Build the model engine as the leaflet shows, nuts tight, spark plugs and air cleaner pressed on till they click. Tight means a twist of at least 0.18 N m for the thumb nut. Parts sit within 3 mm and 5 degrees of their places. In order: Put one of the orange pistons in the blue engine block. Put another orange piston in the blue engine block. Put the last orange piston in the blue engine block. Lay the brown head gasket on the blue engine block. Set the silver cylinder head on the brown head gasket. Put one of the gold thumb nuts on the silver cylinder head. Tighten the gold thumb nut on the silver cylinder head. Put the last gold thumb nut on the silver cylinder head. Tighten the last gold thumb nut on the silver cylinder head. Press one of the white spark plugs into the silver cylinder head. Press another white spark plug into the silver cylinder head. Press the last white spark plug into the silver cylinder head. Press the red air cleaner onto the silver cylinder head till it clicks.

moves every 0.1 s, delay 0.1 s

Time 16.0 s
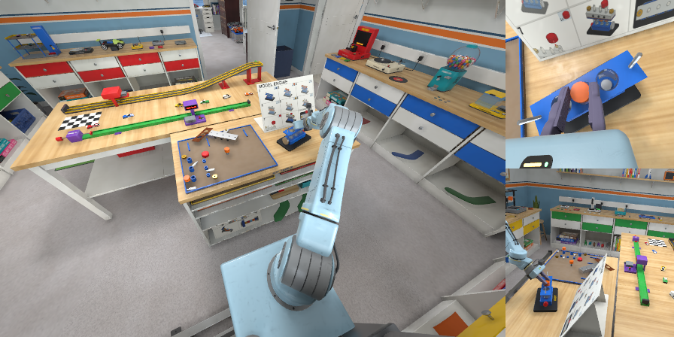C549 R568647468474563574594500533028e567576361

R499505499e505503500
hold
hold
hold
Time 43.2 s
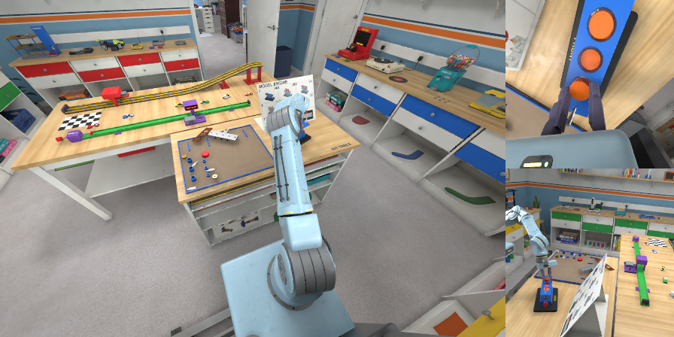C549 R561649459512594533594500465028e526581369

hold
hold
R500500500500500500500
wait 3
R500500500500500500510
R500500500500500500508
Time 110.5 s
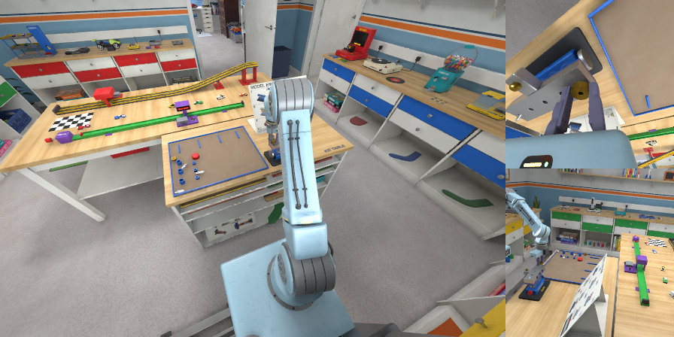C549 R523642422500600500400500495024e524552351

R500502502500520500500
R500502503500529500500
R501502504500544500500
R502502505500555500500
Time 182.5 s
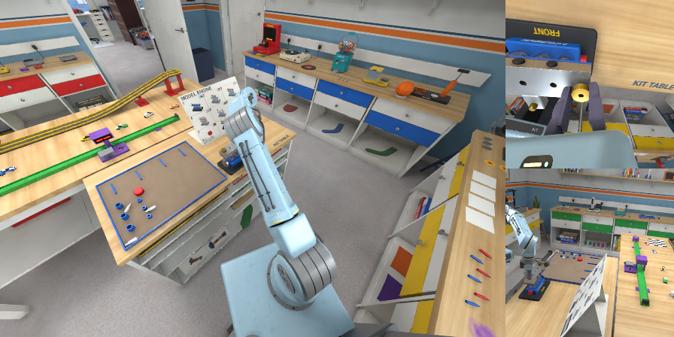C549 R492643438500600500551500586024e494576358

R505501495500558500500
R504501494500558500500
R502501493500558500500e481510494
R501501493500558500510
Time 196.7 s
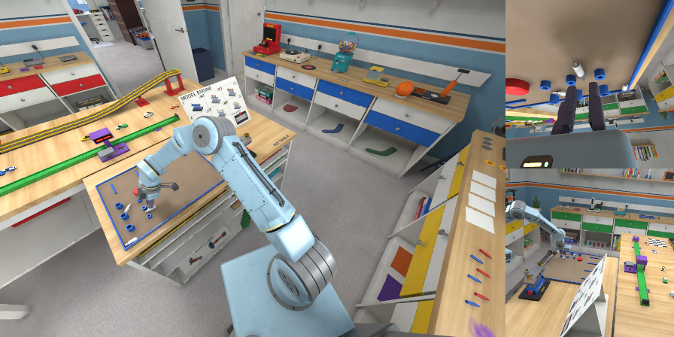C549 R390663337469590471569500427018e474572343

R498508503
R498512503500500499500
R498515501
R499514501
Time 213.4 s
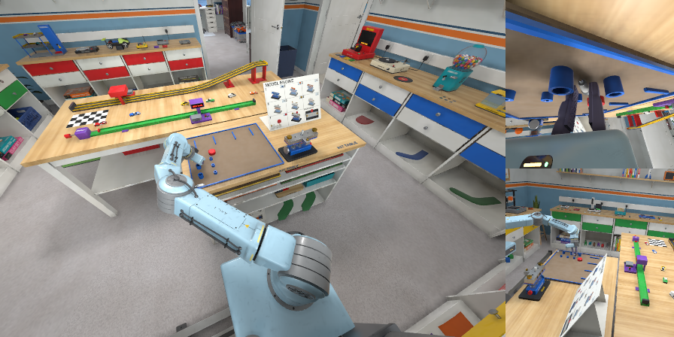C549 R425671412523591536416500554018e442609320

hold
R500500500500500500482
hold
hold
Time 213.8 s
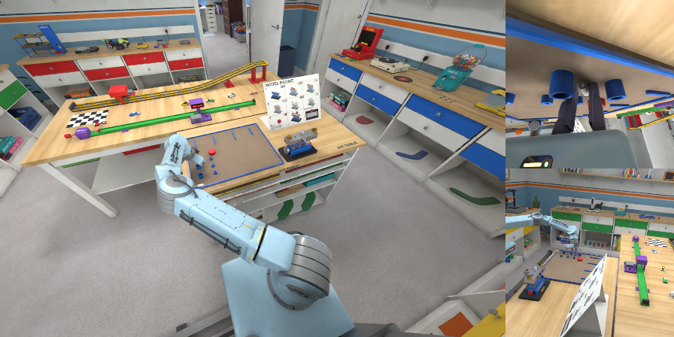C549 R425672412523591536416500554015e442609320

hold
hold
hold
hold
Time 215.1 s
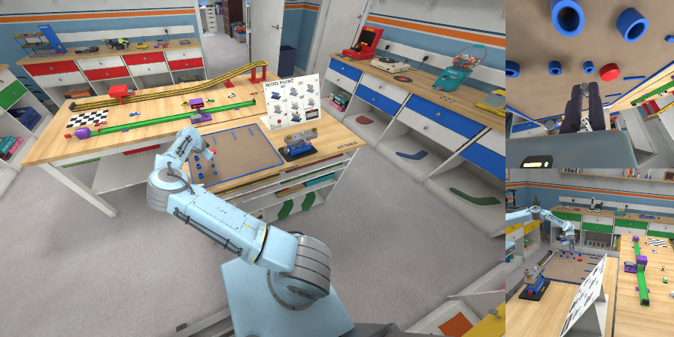C549 R442659416515589543429479567011e443595316

R556478511509517518500e518463508
R557478511509517519500e524461513
R558478511509517520500e528461516
R557479511508517520500e532464519
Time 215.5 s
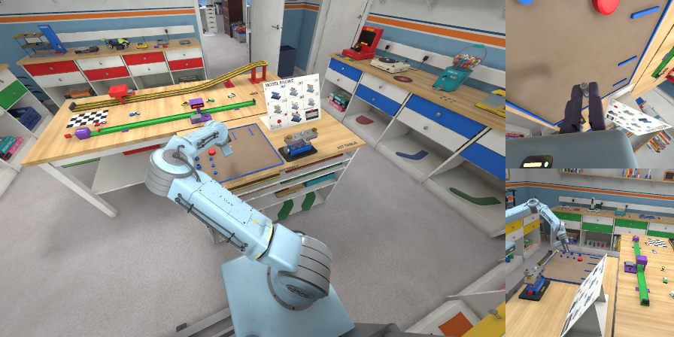C549 R466649421503585553458453578011e450579319

R557480511507517520500e534469521
R557480511506516521500e535475522
R557480511506516523500e536479524
R558481511506515523500
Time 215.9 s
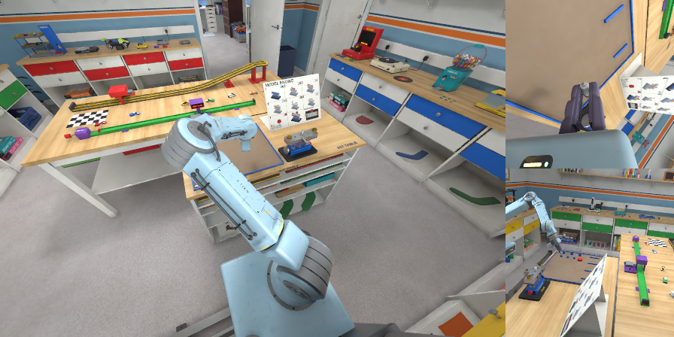C549 R492640426492578562496437578011e465565328

R558482511505514523500
R558483511504514524500
R559483511504514524500
R557483511504512524500e548493524
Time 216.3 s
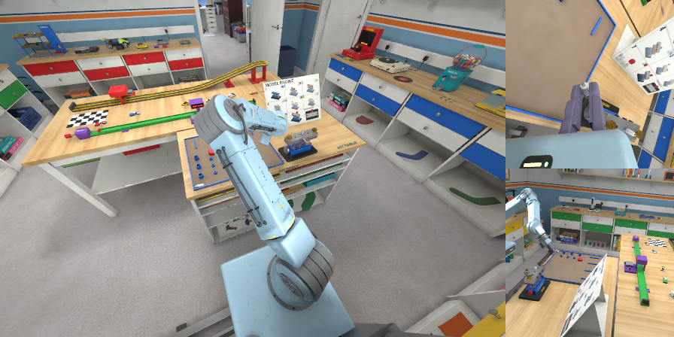C549 R514633430482569570531437571011e484557339

R558484511503512525500e551496524
R559485511502511526500e553498522
R559486510502510526500
R559488510501510526500
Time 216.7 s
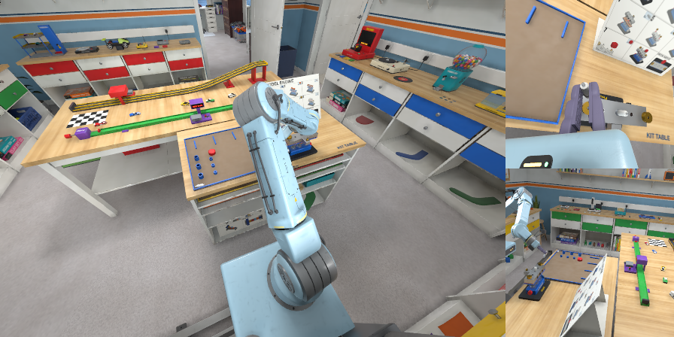C549 R543625436471555578569455557011e506555349

R560489510500509526500
R556492510500508525500
R545502508500506521500e542519515
R533513506500504515500
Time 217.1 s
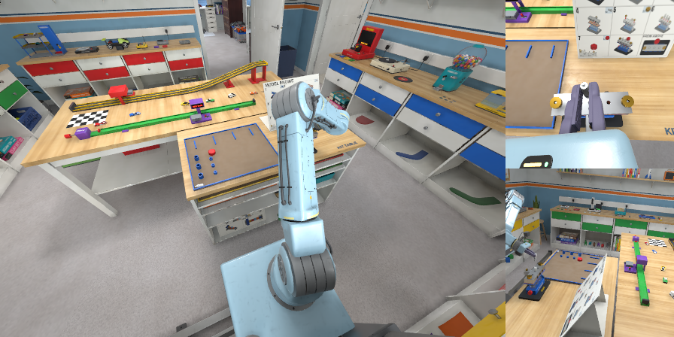C549 R568620441463542583588487546011e530559356

R518523504501503508500
R508528501501501503500
R501525500500500501500
R500517500
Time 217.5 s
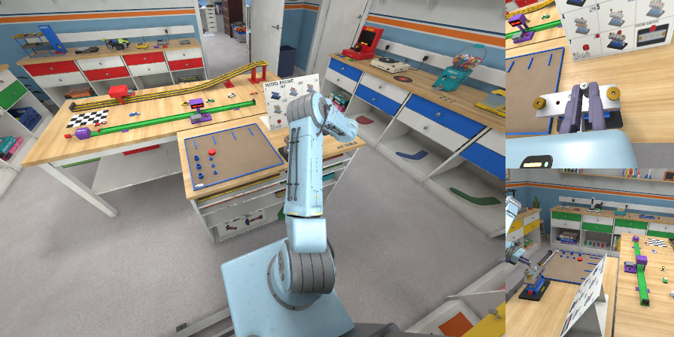C549 R578628442461536585591500542011e540567362

R499508499
hold
hold
hold
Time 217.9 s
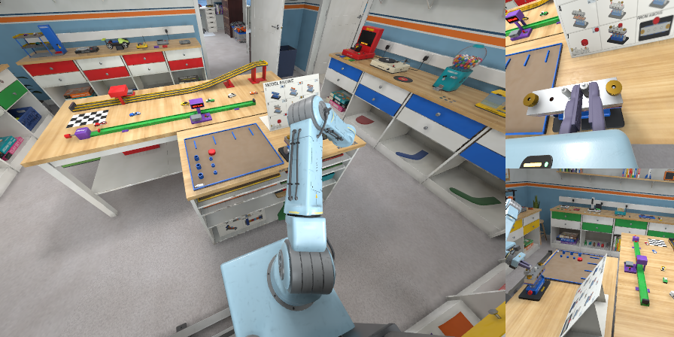C549 R578633442461536585591501542011e541570363

hold
hold
R500499501
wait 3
R499502502
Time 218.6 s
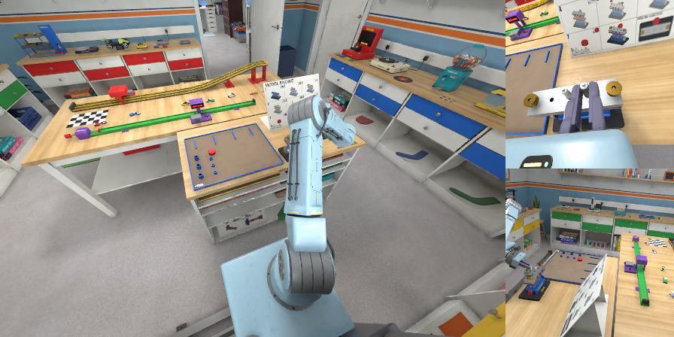C549 R578633443461536584591500542011e541570363

R498504504
R498507505
R498508505
R499508504
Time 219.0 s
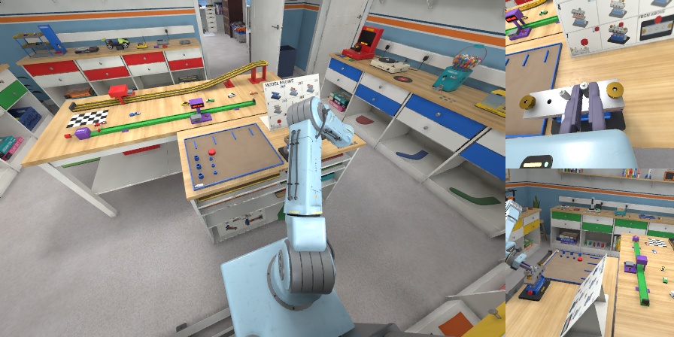C549 R577635444461536584591501542011e541571364

R499507502
R500507500
R500506500
R500507500499500499500
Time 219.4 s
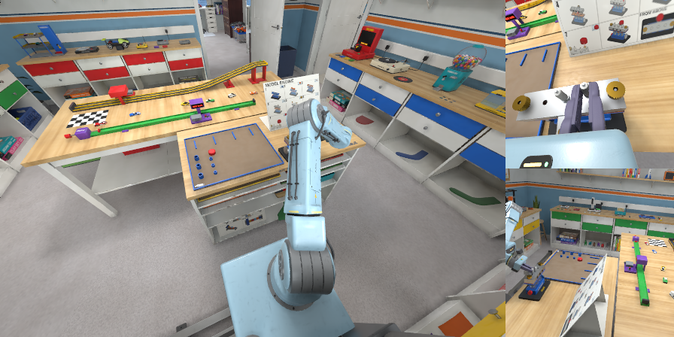C549 R577637445460536585591500542011e541573365

R500507500
hold
hold
R500507500e497505503
R500510500
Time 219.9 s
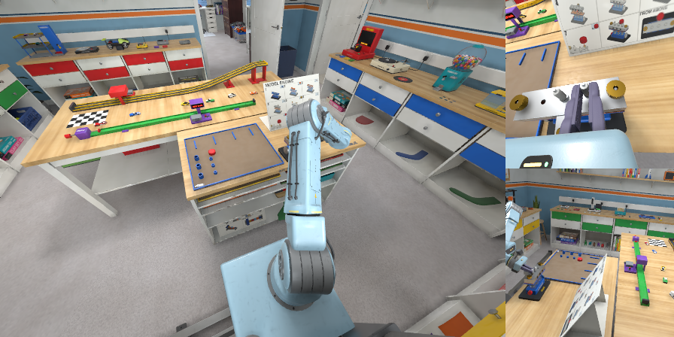C549 R577638445461536585591500542011e541574366

R500513500
R500515500
R500518500
R500520500
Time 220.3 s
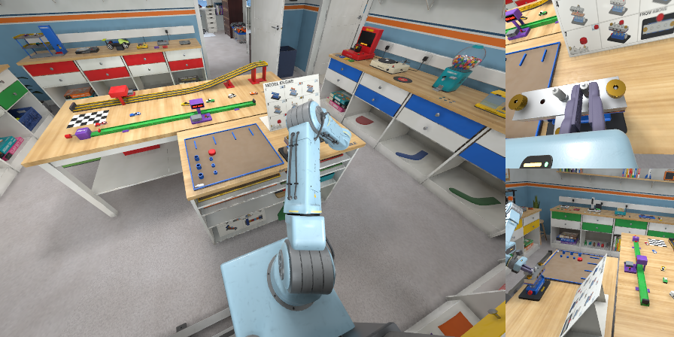C548 R577639445460534585591500542011e541575367

hold
hold
R500511500
R500505500
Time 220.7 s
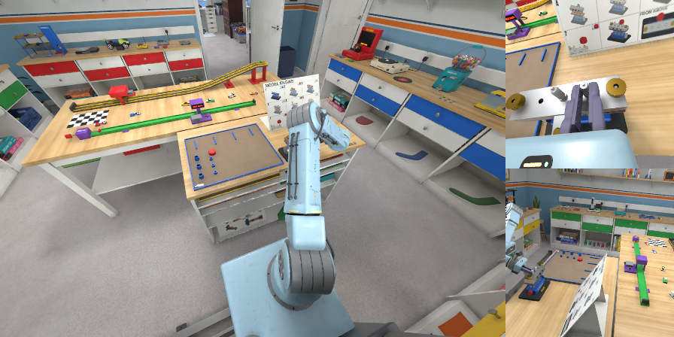C548 R577640446460534585591500542011e542576367

R500502500
R500499500
hold
hold
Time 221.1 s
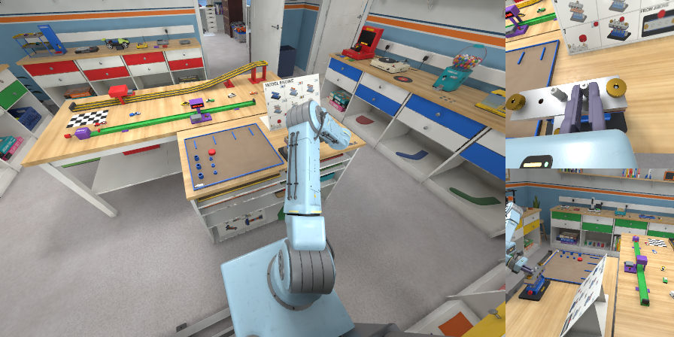C549 R577640445461536584591500542011e541575366

R500498499500500500510
hold
R500499499
hold
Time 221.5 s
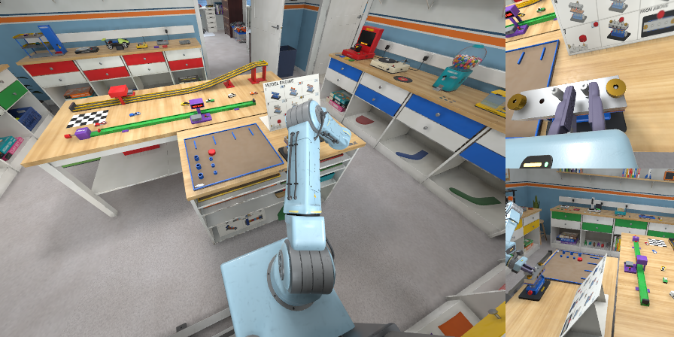C549 R577639445461537584591500542021e541575366

R500500500
R501500501
R502499501
hold
hold
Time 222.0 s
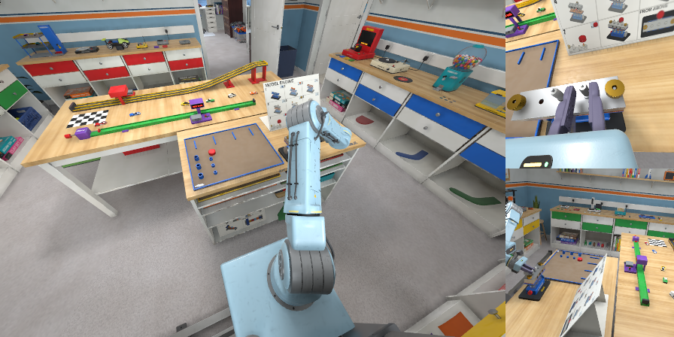C549 R578639445461537584591500542021e541575366

hold
R500496500
R499490500
R497482499500499498500
R494477497500498495500
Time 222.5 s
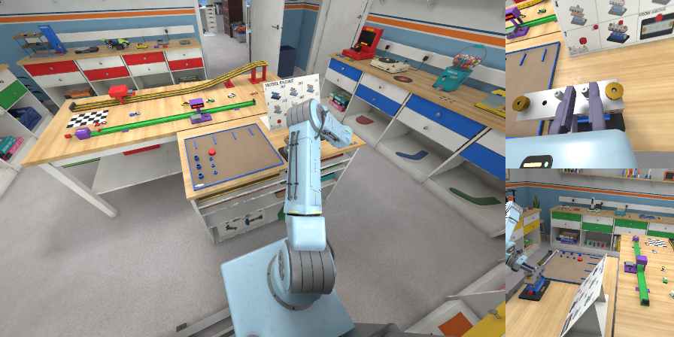C549 R577637445461537584591500542021e541573365

R484480492502494487500e482482491
R474487487504488479500e475482489
R463497483504483471500
R458503479505480467500
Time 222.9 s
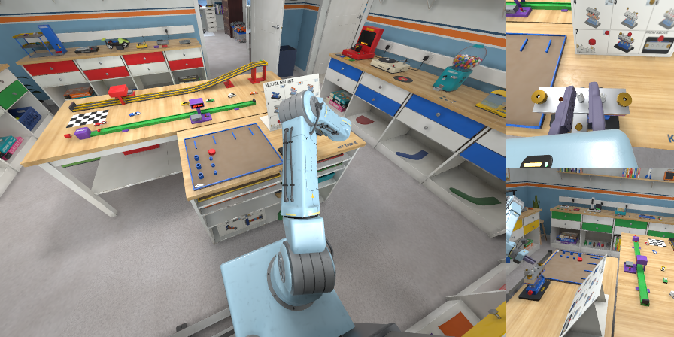C549 R569628441460543581581476553021e534565361

R454505478506477466500
R454507477506475466500
R453508477507473467500e466486484
R454509477507472469500e467489484
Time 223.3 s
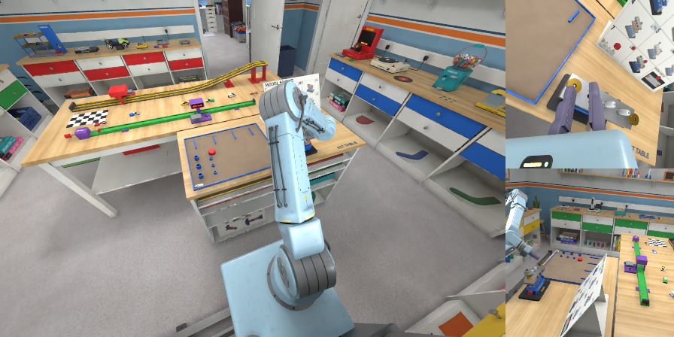C549 R551631432459556572543442569021e519557354

R453510477506470469500e469489482
R454509477507469470500e471489480
R454510477507467473500e473491480
R454511477507466474500e474493481
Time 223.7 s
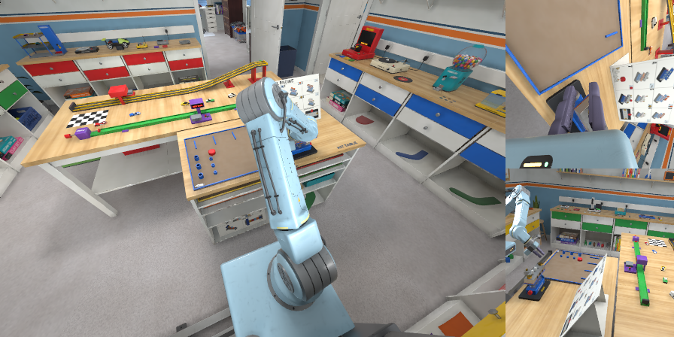C549 R529635420458569559473428564021e505552346

R453511476507465475500
R454511476507465478500
R454511477507464479500
R455512477507463481500
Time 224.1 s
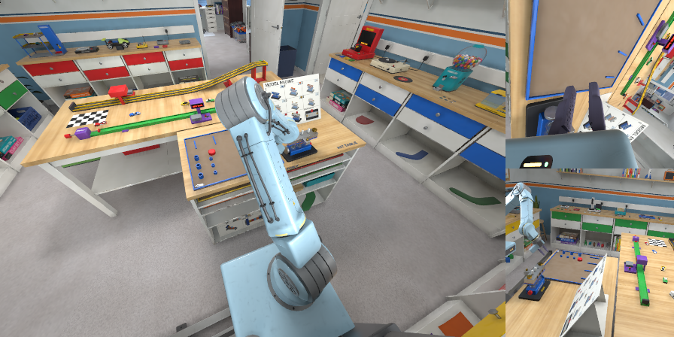C549 R508640410457579544423443527021e495548337

R454513477507462483500e480499485
R455513477507462484500e480501485
R453513476507460486500e483501486
R453513476507460488500e485501488
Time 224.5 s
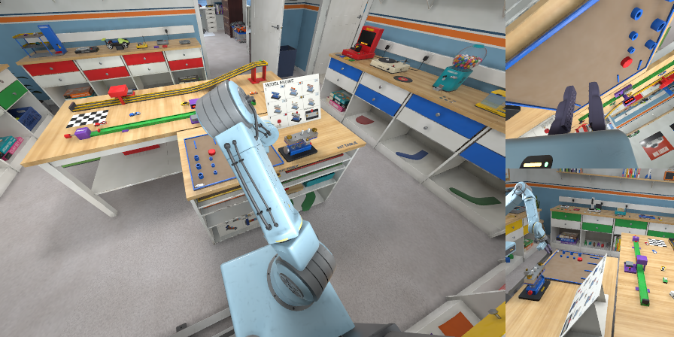C549 R488646399458586528411465471021e486548330

R455514477507460490500e486502491
R455515476507459491500e486504493
R454515476507459493500e487506494
R454515476507458495500e487508496
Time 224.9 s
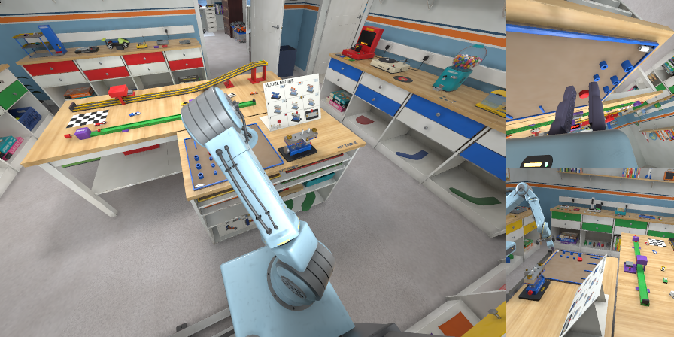C549 R468652388458590512442483421021e480549326

R454517476507458498500e488510500
R455517477506459500500e488511502
R457516478506461501500
R462515480505465502500
